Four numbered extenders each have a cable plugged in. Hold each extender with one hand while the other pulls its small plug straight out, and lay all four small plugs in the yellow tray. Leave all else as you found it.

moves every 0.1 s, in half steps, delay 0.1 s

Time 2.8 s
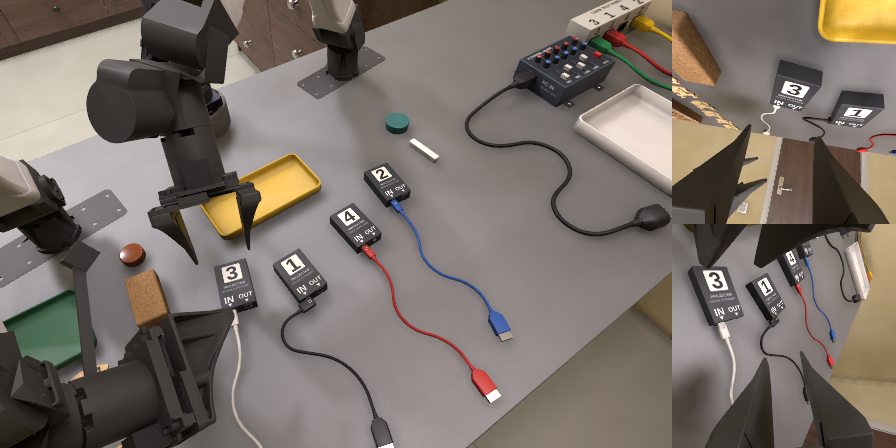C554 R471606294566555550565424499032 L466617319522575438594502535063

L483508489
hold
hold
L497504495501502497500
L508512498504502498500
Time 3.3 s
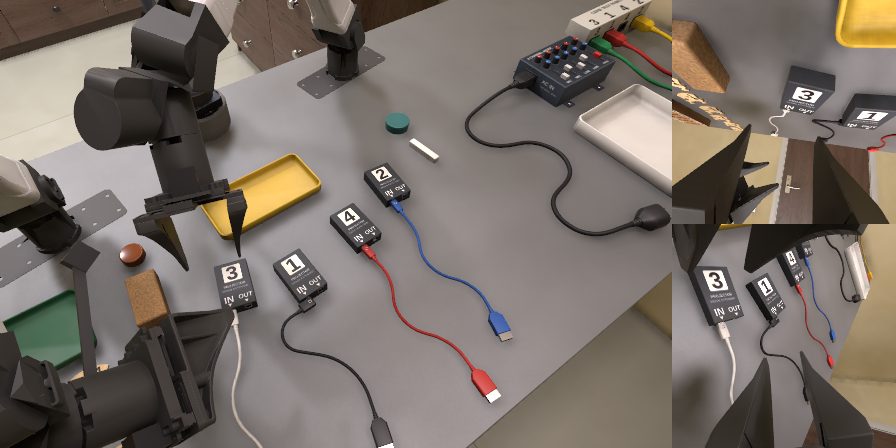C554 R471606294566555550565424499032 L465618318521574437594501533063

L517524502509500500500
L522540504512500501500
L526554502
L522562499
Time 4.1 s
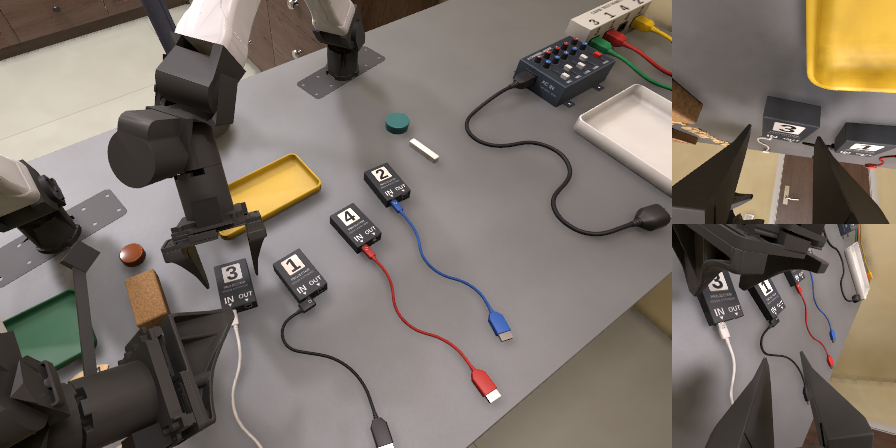C554 R471606294566555550565424499032 L469631318522578441594499533056

L505522504504500498460
L505520504504500498490
L507520505504500498490
L506520503504500498490
L505518504
L504510503
L504500500502500499500
L501476497499500503500
L497452495498498508500
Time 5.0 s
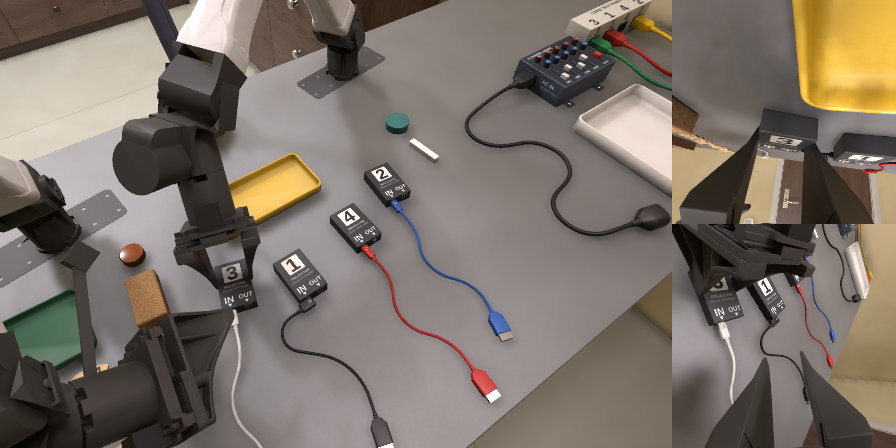C554 R471606294566555550565424499032 L469631318521578441594499533044

L493434490494496519500
L491418482491492530500
L491414475487490539500
L494420472486490542500
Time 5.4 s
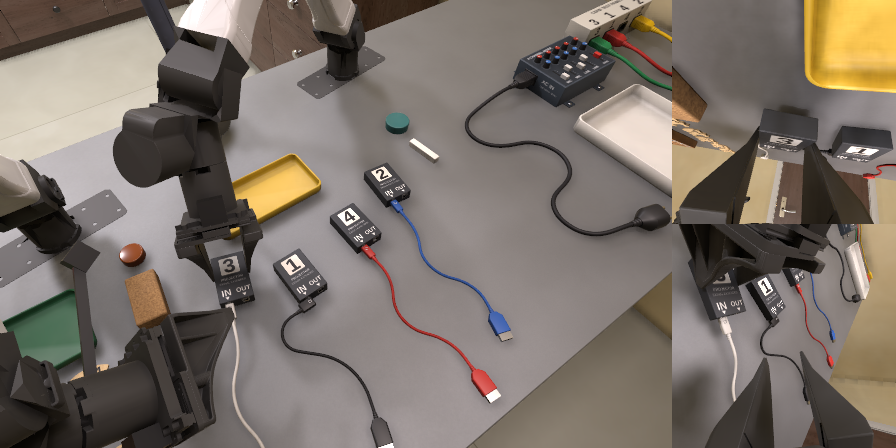C554 R471606294566555550565424499032 L468625319513582444593510536044

L499432473486490542500
L502444474486488542500
L506452477486488542500
L508456480488488541500
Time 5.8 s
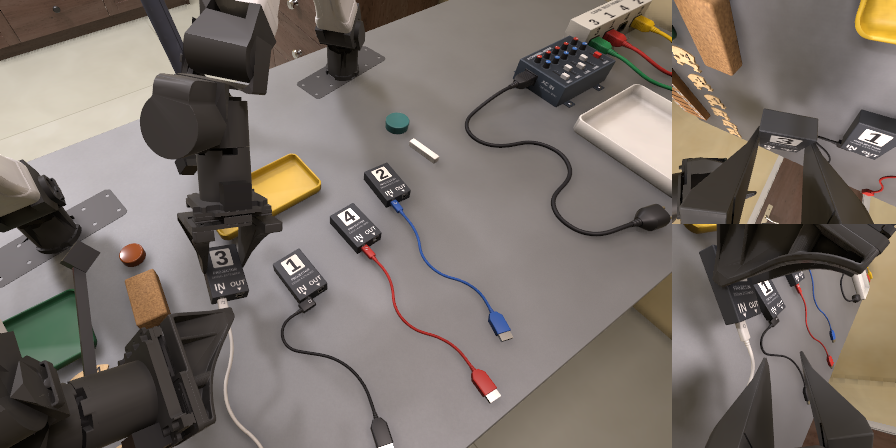C554 R471606294566555550565424499032 L468617315496580440584535542044

L513458482489488540500
L517458482489488535500
L519464485491490525500
L518468488491492514500
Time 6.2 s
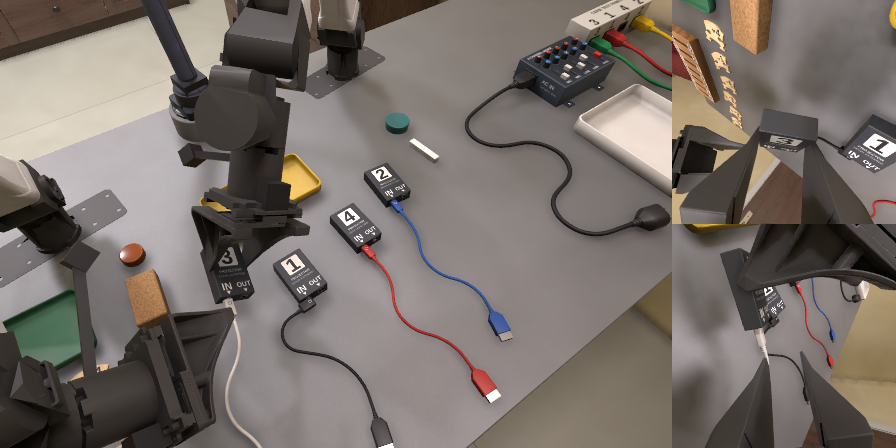C554 R471606294566555550565424499032 L471614314482577438570554547044

hold
L504474491
L502476490491498505500
hold
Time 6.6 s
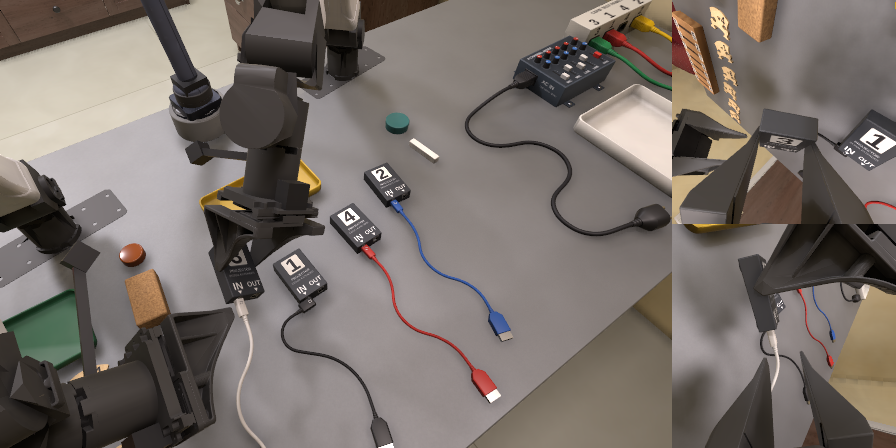C554 R471606294566555550565424499032 L473614314482577438567555549044

hold
hold
R495500503501500497500
R492504511498500496500
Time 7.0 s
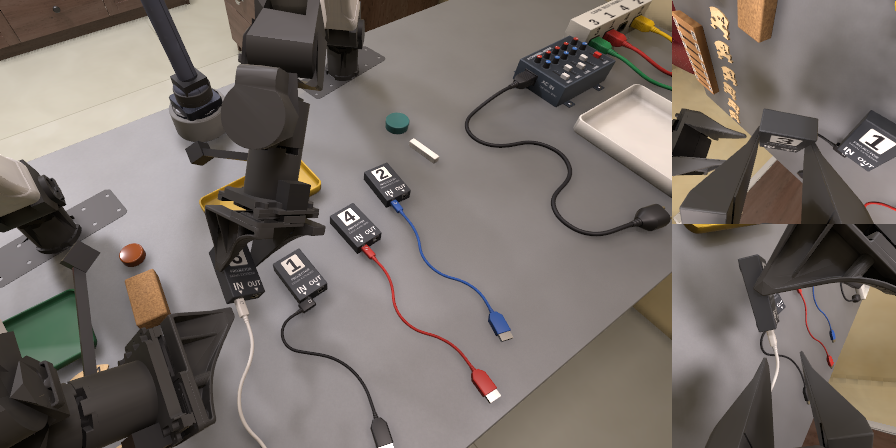C554 R471606294567555550564423499032 L473614314482576438567556549044

R496510522500500496500
R505514531500498496500
R516514530
R524514528
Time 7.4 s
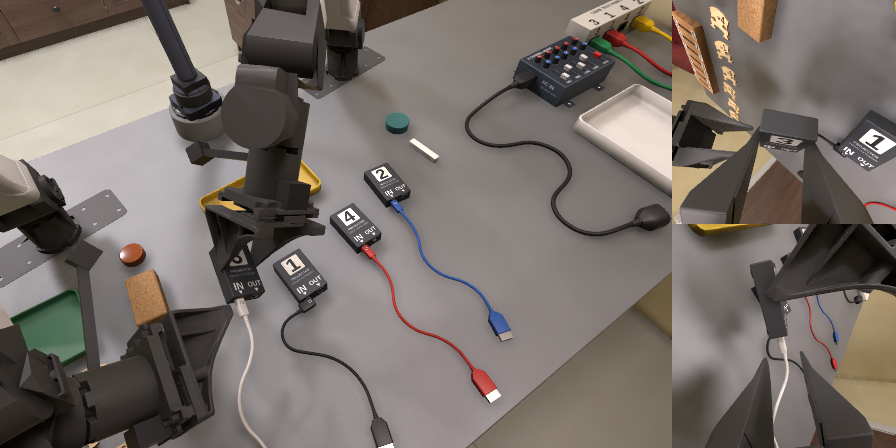C554 R471610298567555551564423500032 L473614314482576438567556549044

R524512524
R521510518
R514502513
hold
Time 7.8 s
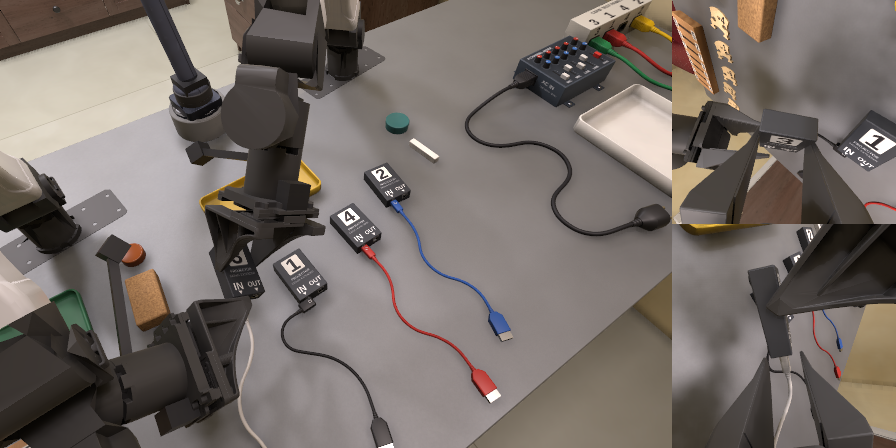C554 R475613301567555551564423500032 L473614314482576438567556549044

hold
R500494504501500497468
R501494506
hold
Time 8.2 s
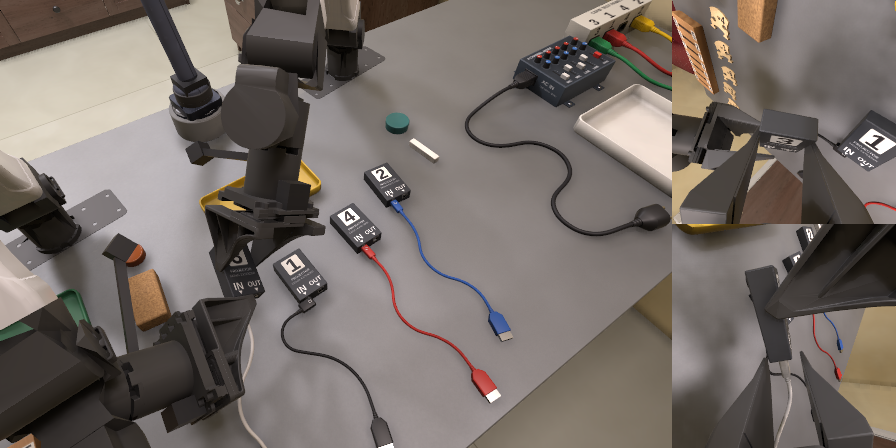C554 R475613302567555551564423500009 L473614314482576438567556549044

hold
R502492504
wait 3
R504498491494502497500 L488480502497504506500
R506502481488502495500 L476488515502508508500
R510504472485502492500 L469490528507510510500
R512506464479504491500 L460494540513514511500
R516508453474504489500 L450498551516518514500
R519510442468506487500 L440500566523522517500
R522512431463506486500 L430504578526526520500
R526512421458506484500 L424506591532530522500
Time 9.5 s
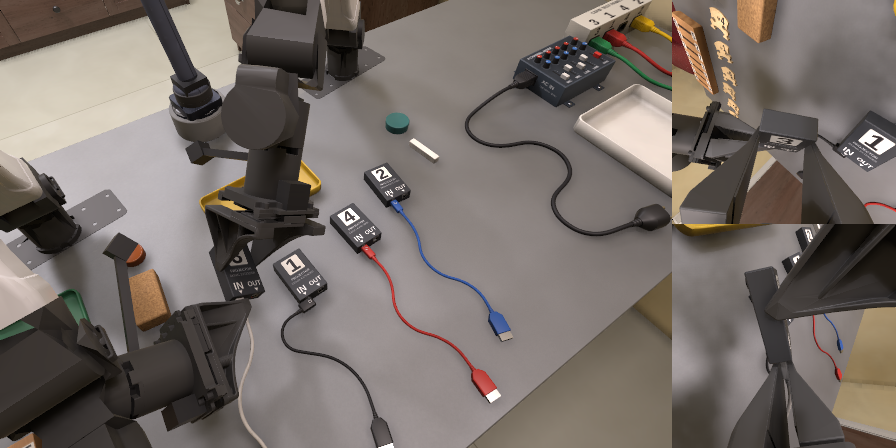C554 R475613301567555550563423499007 L472614315481577439568555548044

R529512410452508482500 L414506602536532524500
R533512401448510480500 L406506613539534527500
R533512401448510480500 L406506613539536527500
R526500425
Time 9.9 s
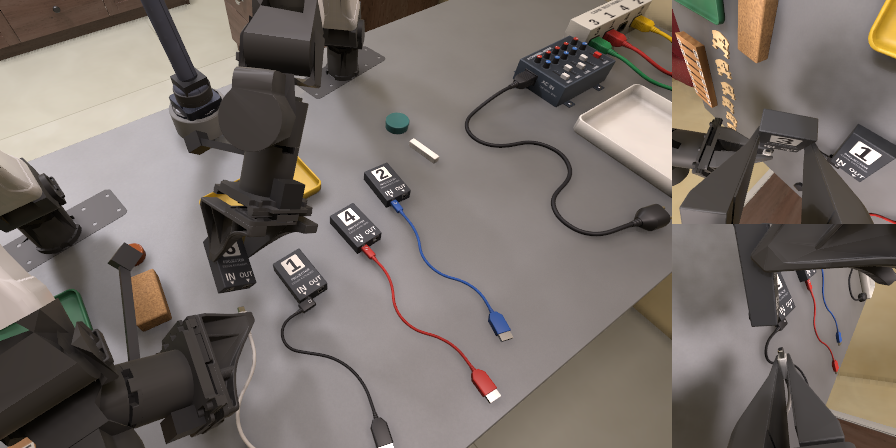C554 R477616291572558537558420511007 L461616326467583455570554547044

hold
hold
hold
hold
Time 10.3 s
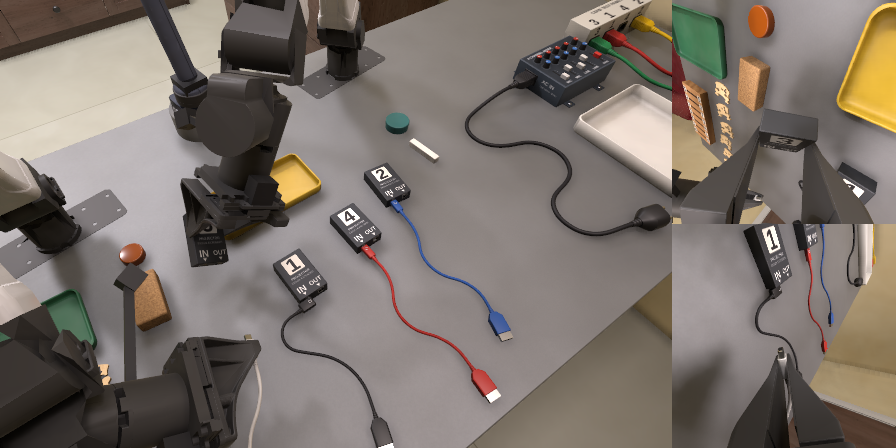C554 R479615289574558535556419514007 L460616328464583458570554548044

hold
hold
hold
L506502494494502485500
